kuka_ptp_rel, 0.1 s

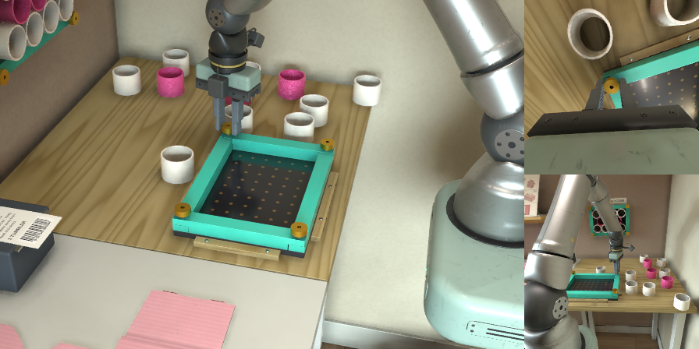R joints 16 32 -1 104 1 44 -92, 529 -146 55, 0 0 -100, -96 26 0, 25. Torso joints 477. Camera 203 1015 747, 18 -81 -55, -97 -23 3

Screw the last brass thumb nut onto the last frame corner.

PTP_REL {A1 -0.05, A2 0.00, A3 -0.03, A4 0.00, A5 -0.04, A6 -0.01, A7 0.06}
GRIP(19.0)
